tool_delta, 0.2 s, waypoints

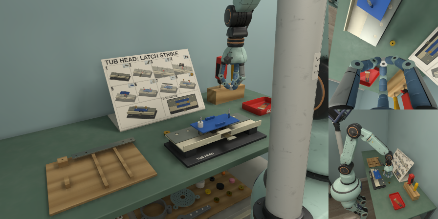R 254 265 849, 0 100 1, -48 -1 87, 12, tips 0 -14 146, 13 7 146, -13 7 146. Base. Camera 422, -2 39 92, 100 4 0

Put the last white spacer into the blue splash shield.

R575431479502500500488t500507497i489494494m511494494 B499500500
